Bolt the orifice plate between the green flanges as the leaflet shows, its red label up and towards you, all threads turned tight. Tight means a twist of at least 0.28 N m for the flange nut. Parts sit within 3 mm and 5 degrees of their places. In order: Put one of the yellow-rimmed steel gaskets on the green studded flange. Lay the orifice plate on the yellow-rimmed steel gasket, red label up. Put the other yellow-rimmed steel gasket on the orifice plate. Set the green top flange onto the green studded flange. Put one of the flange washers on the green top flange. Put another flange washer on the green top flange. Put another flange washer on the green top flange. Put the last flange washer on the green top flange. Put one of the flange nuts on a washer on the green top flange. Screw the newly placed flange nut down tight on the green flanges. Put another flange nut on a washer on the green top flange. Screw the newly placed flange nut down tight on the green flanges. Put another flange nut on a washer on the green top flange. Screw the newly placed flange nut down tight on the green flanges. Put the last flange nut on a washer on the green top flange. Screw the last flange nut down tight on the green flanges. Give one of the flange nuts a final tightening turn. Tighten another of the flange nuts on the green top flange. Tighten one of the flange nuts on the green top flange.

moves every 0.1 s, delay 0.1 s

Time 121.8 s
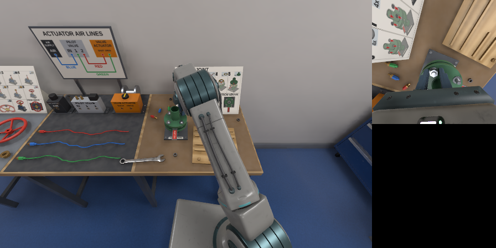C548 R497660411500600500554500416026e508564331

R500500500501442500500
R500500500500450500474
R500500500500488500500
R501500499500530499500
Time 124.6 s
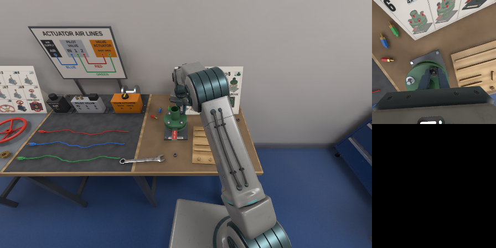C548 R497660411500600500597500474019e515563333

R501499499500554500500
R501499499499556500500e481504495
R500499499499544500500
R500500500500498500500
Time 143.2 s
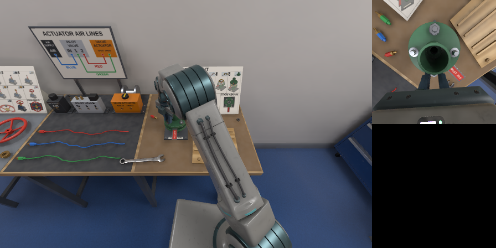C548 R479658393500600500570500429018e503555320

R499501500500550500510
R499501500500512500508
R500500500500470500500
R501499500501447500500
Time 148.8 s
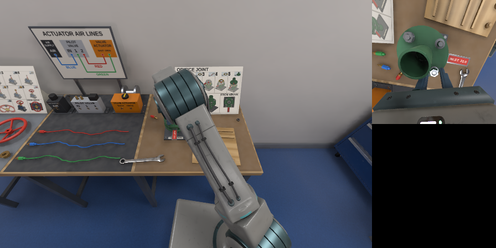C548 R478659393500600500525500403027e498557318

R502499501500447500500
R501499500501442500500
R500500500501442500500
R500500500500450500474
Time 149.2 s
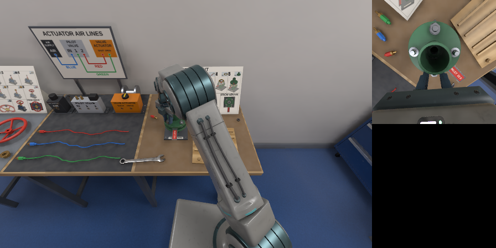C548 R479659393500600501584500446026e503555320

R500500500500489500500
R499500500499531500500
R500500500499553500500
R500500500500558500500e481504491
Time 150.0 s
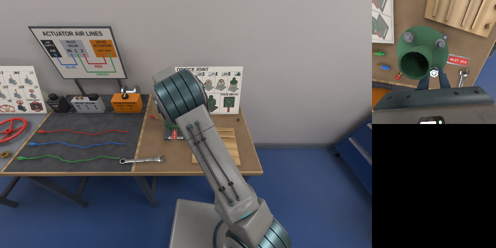C548 R478659393500600500525500403028e498557318

R501500500501447500500
R501500500501442500500
R500500500500442500500
R501499500500449500474
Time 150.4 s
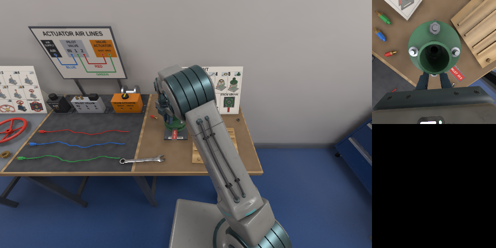C548 R478659393500600501584500445026e503555320

R501499500500488500500
R500499500500531500500
R500499500500554500500
R500500500499558500500
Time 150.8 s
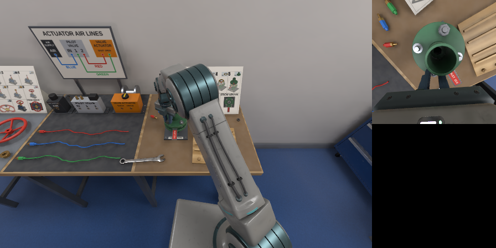C548 R479659393500600500584500445018e505555321

R500500500499558500500
R499500500500550500510
R499499500500511500508
R500500500500469500500e506498502
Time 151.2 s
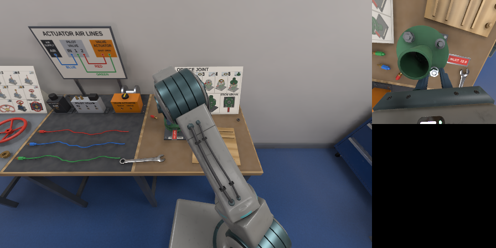C548 R478659393500600500525500403028e499557318

R502500501501447500500
R501500500501442500500
R500499500500442500500
R500500500500450500474
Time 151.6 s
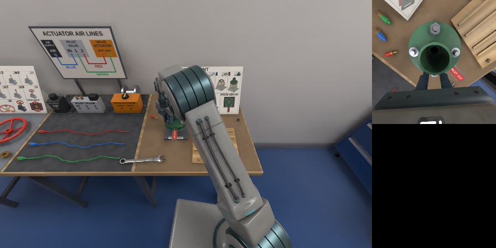C548 R479659393500600501584500446026e503555320

R500500500500489500500
R500500500500531500500
R500500500499553500500
R500500500499558500500
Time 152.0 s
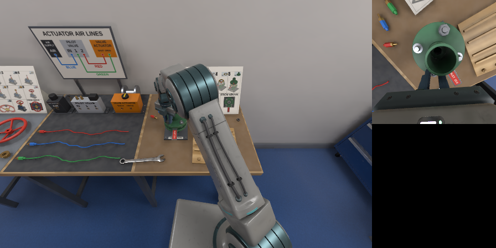C548 R479659393500600500584500445018e505555321

R500500500500558500500
R499500500500550500510
R499500500500512500508
R500500500500469500500
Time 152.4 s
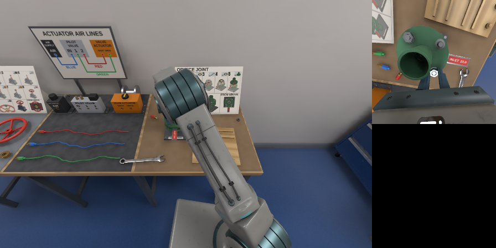C548 R478659393500600500525500403029e498557318

R502500500501447500500
R501499500501442500500
R499500500500442500500
R500500500500446500500
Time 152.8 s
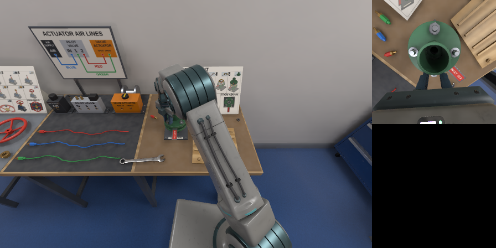C548 R478659393500600500584500446026e503555320

R501500500500465500500
hold
R499499500500498500500
hold
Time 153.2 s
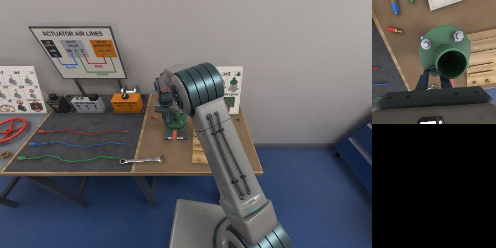C548 R479659393500600500599500484026e508555323

R500500500500504500474
R501500500500524500500e490501495
R500501500500545500500
R500501500500555500500
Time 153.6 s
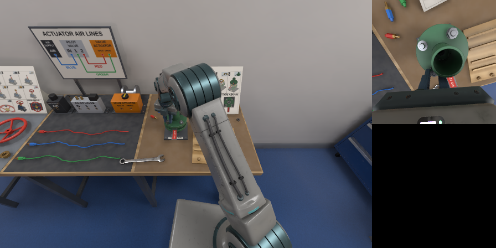C548 R479659393500600500593500463018e506555322

R499501500499557500500
R499501500499558500500
R499501500500550500510
R499501500500511500508
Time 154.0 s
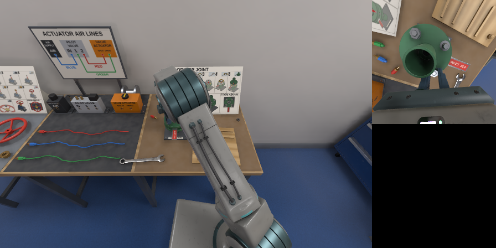C548 R479659393500600500536500407020e499556319

R500500500500469500500
R502499501501447500500
R501499500501443500500
R500500500500442500500
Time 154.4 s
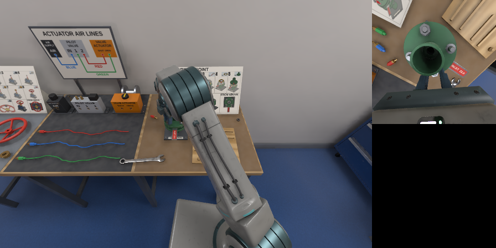C548 R479659393500600501571500429026e501556320

R500500500500450500474
R501499500500489500500
R500500500500531500500
R500500500500553500500
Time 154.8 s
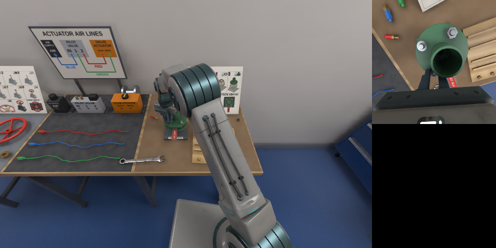C548 R479659393500600500593500462019e506555322

R499500500500558501500
R499500500500558500500
R499500500500550500510
R499500500500511500508e494501497
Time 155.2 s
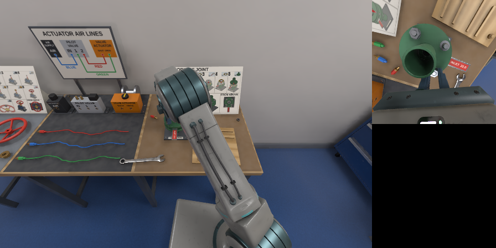C548 R479659393500600500536500407018e500556319

R499500500500469501500
R501500500500447500500
R502499501501442500500
R500499500501442500500
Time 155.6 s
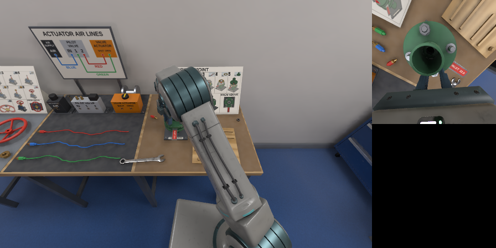C548 R478659393500600500571500429026e501556320

R500500500500450500474
R501500500500489500500
R500500500500531500500
R500500500500553500500
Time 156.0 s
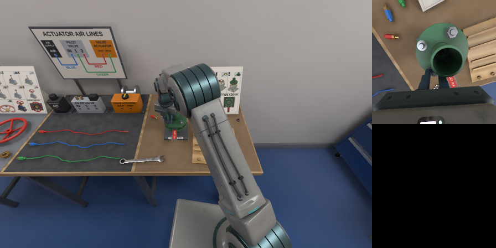C548 R479659393500600500593500463018e506555322

R500500500500558500500
R500500500499559500500
R500500500499550500510
R500500500500511500508
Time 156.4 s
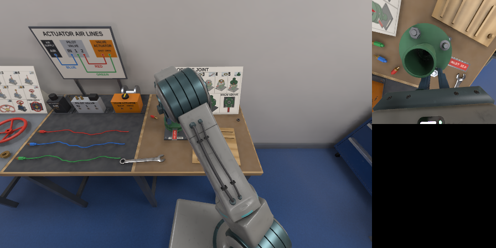C548 R479659393500600500536500407019e500556319

R500500500501469500500
R501500501501447500500
R501500500500442500500
R500500500500442500500e513498506
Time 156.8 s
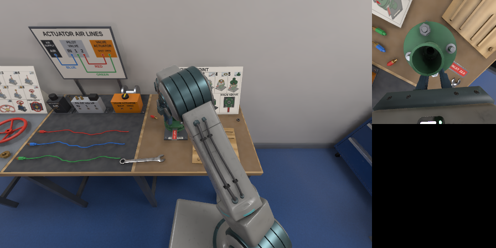C548 R479660393500600501571500429026e501556320

R500499500500450500474
R500499500500489500500
R500499500500531500500
R500500500500553500500
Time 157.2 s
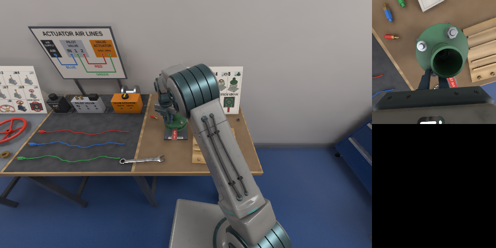C548 R479659393500600500593500462019e505555322

R499500500500558500500
R499500500500558500500
R499500500500550500510
R499500500500511500508
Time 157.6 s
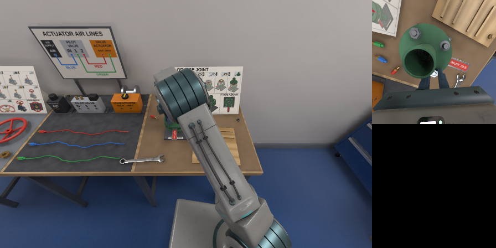C548 R479659393500600500536500407020e499557319

R500500500500469500500
R502499501500447500500
R501499500500443500500
R500500500500442500500
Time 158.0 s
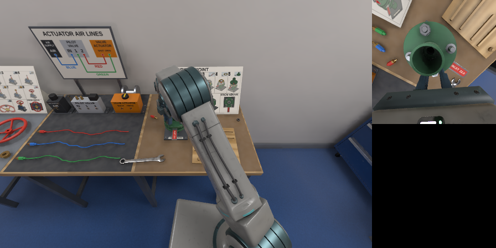C548 R479659393500600500571500429026e501556320

R500500500500450500474
R501500500500488500500
R500500500500531501500
R500500500500554501500
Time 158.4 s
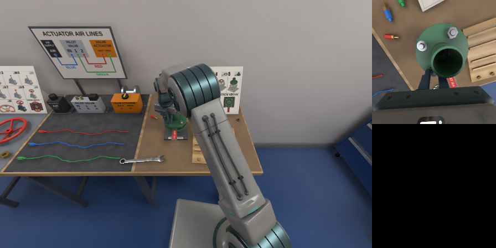C548 R479659393500600500593500463018e506555322

R499500500500558500500
R499500500500558500500
R499500500500550500510
R499500500500511500508e494502497
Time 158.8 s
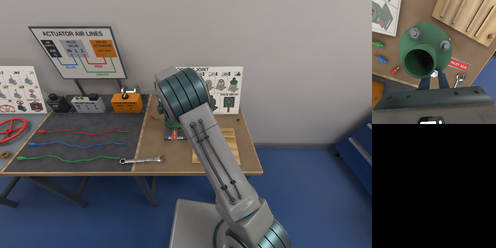C548 R479659393500600500536500407018e500556319

R500500500500469500500
R501500500500447500500
R501499501501442500500
R500500500501442500500
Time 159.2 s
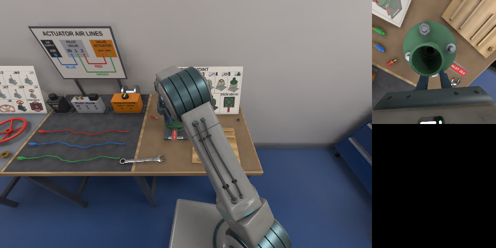C548 R478659393500600500571500429026e501556320

R500500500500446500500
R501499500500466500500
R501499500500487500500
hold
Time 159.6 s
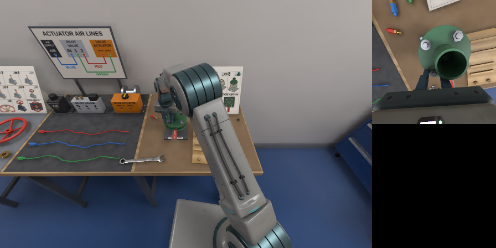C548 R479659393500600500599500483026e507555322

hold
R500500500500523500474
R500500500500546500500
R499500500499557500500
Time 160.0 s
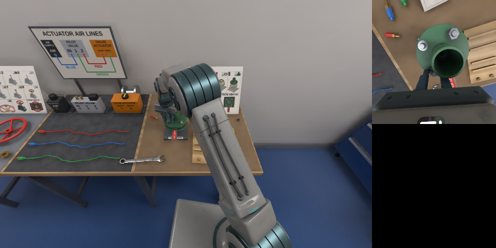C548 R479659393500600500593500463026e506555322

R500500500499558501500
R500501500500558500500
R500501501500550499505
R500500500500512500500
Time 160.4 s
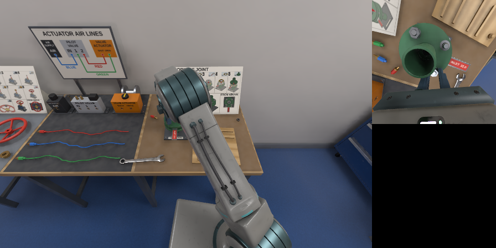C548 R478659393500600500536500407021e500556319

R500500500501469500500
R501499500501447500500
R500500500500442500500e513497507
R500500500500442500500
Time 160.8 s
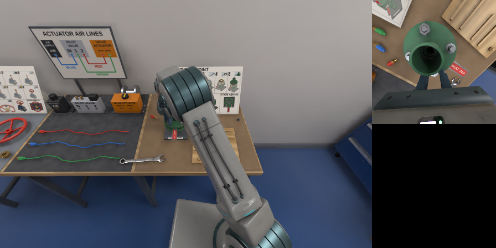C548 R478659393500600500570500429026e501556320

R500500500500450500474
R501499500500488500500
R500500500500531500500
R500500501500554500500
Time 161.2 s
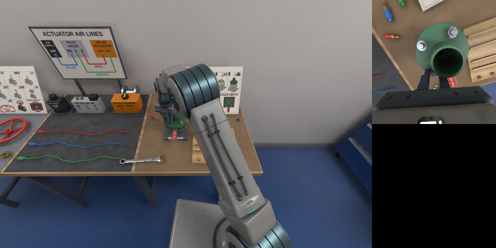C548 R478660393500600500593500463021e505555322

R500500501500558500500
R500500500500558500500
R500500500500551500510
R500500500500512500505
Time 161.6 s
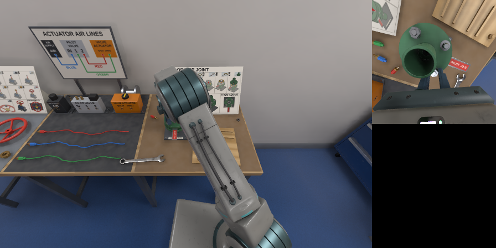C548 R479660393500600500536500407023e499557319

R500500501500469500500
R501499501501447500500
R501499500501442500500
R500500499500442500500
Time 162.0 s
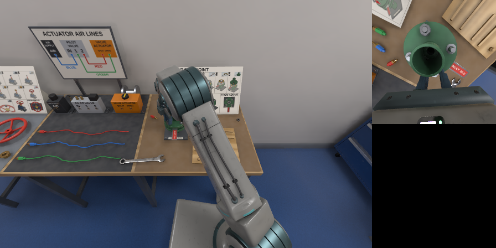C548 R478660393500600501571501429026e501556320

R500500500500450500474
R500500500500489500500
R500500500500531500500
R500500500500553500500e482504491
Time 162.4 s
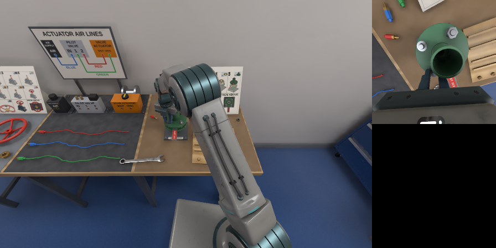C548 R479660393500600500593500462018e506555322

R500500500499558500500
R499500500499558500500
R499500500500550500510
R499500500500511500508
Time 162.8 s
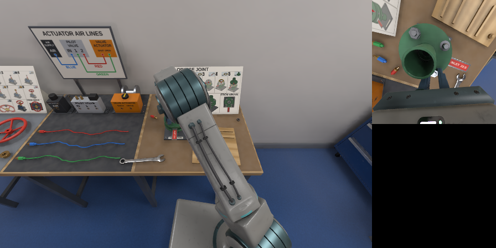C548 R479659393500600500536500407018e499557319

R500500500500469500500
R501500501501447500500
R501499500501442500500
R500500499500442500500
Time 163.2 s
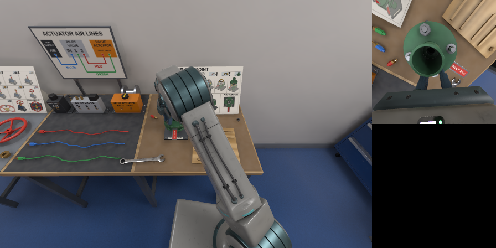C548 R478660393500600501571501429026e501556320

R501500500500450500474
R501500501500489500500
R500500500500531500500
R500500500500554500500
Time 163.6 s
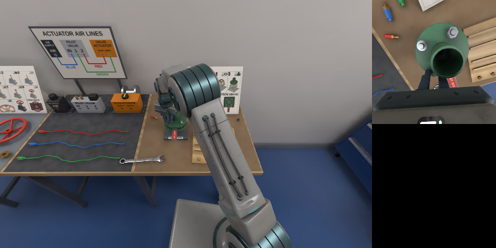C548 R479660393500600500593500463018e506555322

R500500500500558500500
R500500500500558500500
R500500500500550500510
R500500500500512500508
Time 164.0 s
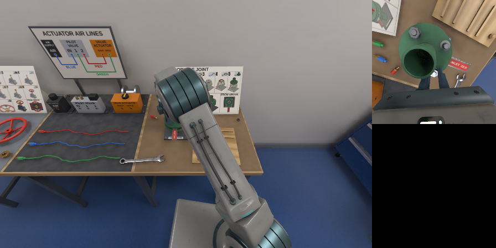C548 R479660393500600500536500407023e500556319

R500500500500469500500
R501499501500447500500
R500499500500442500500e513497506
R500500500501442500500
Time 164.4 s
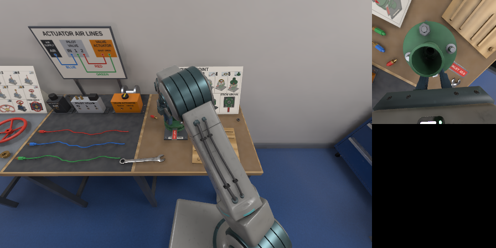C548 R479660393500600500570500429026e501556320

R500500500501450500474
R501500500500489500500
R500500500500531500500
R500500501499553500500
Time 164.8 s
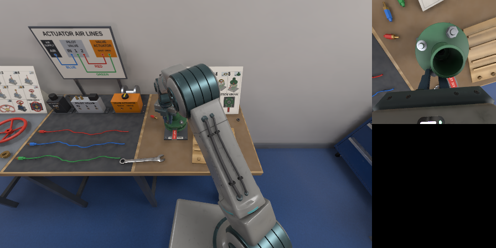C548 R478660393500600500593500463019e505555322

R500500501499558500500
R500500501500558500500
R500500501500551500510
R500500501500512500508
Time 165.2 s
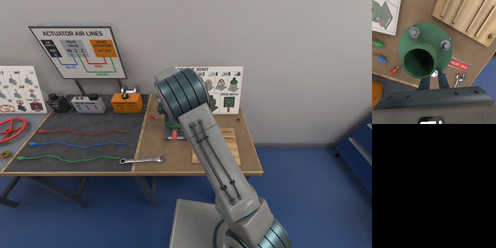C548 R479660393500600500536500407018e499557319

R500500500501469500500
R501499500501447500500
R501499500501442500500
R500500500500442500500
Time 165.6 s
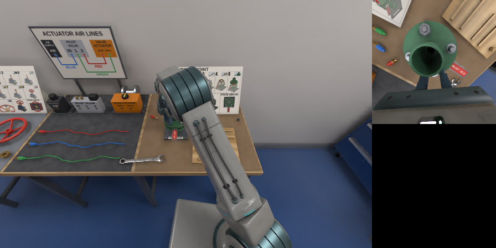C548 R478660393500600500571501429026e501556320

R500500500500446500500
R500499500500466500500
R500499500500487500500
hold
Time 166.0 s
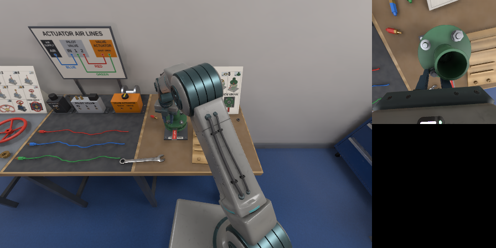C548 R478660393500600500599500483026e507555323

R500500500500500500500
R500500499500504500474
R500500499500523500500
R500500500500544500500
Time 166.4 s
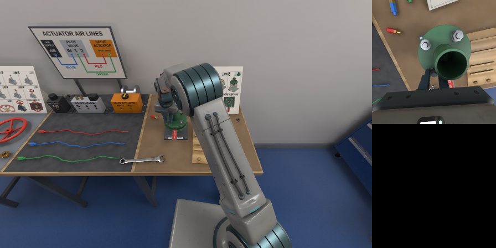C548 R479660393500600500598500479019e507555323

R500500500500556500500e481503491
R499500500500558500500
R499500500499558500500
R499500500499550500510
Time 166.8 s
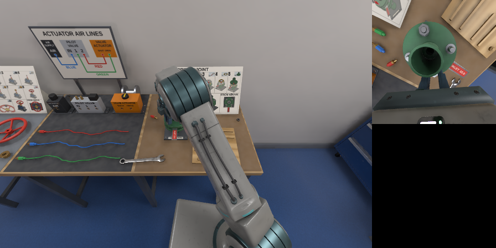C548 R479660393500600500554500416018e501556320

R499500500500511500508
R500500500501469500500
R501500500501447500500
R501500500500442500500
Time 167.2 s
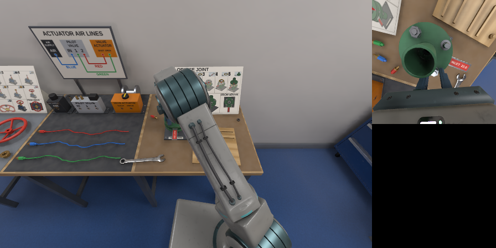C548 R479660393500600501554501416026e499557319

R500500500500442500500
R501500500500450500474
R501499500500488500500
R500499500500531500500
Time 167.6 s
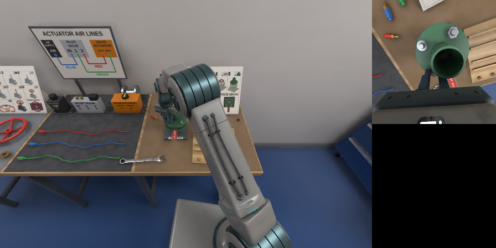C548 R478660393500600500597500474019e506555322

R500499500500554500500
R500499500500558500500
R500499500500558500500
R500499500500550500510
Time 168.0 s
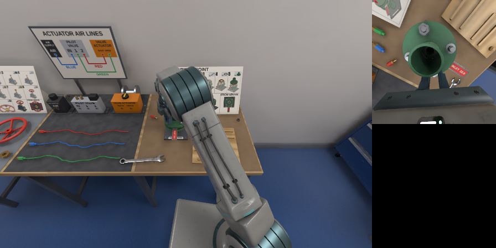C548 R479660393500600500554500416018e501556320

R500499500500511500508
R500499500500469500500
R501500501500447500500e511498506
R500500500501442500500
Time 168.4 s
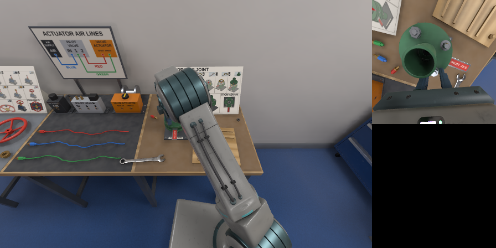C548 R478660393500600500554500416026e500556319

R499500499501442500500
R501500500500450500474
R501500501500489500500
R500500501500531500500
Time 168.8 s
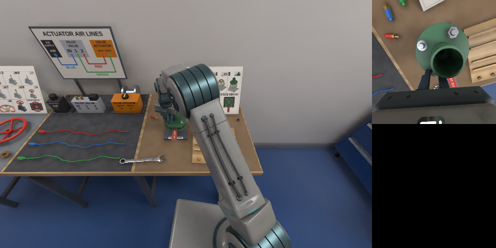C548 R478660393499600500597501474019e505555322

R500500501500553500500
R500500501499559500500
R500500500499559500500
R500500500500552500510
